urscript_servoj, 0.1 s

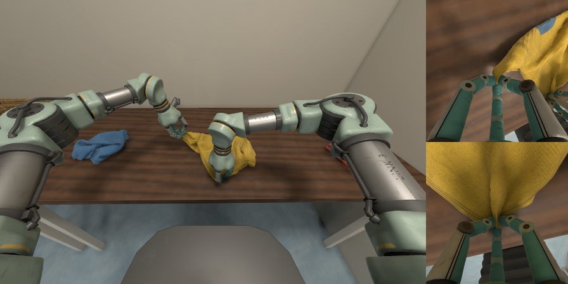R joints 100 17 -106 104 -110 89 18, 454 -29 816, 0 0 -100, -76 -66 0, 3, tips 0 -10 146, 10 5 146, -6 4 148. L joints 98 31 -95 73 -104 88 -64, 635 151 895, 16 -27 -95, 15 -94 29, 1, tips 0 9 146, 7 -5 146, -7 -4 147. Torso joints 247. Base. Head 0 40. Camera 110 1 1292, 76 0 -65, 0 -100 0
servoj([1.7397, 0.2977, -1.8553, 1.8111, -1.9255, 1.5490, 0.3075]) # right
rq_move(250) # right
set_thumb([0.000, -0.010, 0.146]) # right
set_index([0.010, 0.005, 0.146]) # right
set_middle([-0.006, 0.004, 0.148]) # right
servoj([1.7047, 0.5340, -1.6539, 1.2697, -1.8082, 1.5320, -1.1233]) # left
rq_move(254) # left
set_thumb([0.000, 0.009, 0.146]) # left
set_index([0.007, -0.005, 0.146]) # left
set_middle([-0.007, -0.004, 0.147]) # left
set_torso([0.247])
set_base([0.000, 0.000, 0.0000])
set_head([0.0005, 0.6994])

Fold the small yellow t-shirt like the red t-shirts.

servoj([1.7532, 0.3194, -1.8578, 1.8200, -1.9182, 1.5391, 0.2363]) # right
rq_move(177) # right
set_thumb([0.000, 0.021, 0.123]) # right
set_index([-0.028, -0.016, 0.111]) # right
set_middle([0.031, -0.018, 0.108]) # right
servoj([1.7314, 0.5363, -1.6613, 1.2961, -1.8221, 1.5476, -1.0953]) # left
rq_move(178) # left
set_thumb([0.000, -0.022, 0.124]) # left
set_index([-0.027, 0.015, 0.111]) # left
set_middle([0.031, 0.018, 0.108]) # left
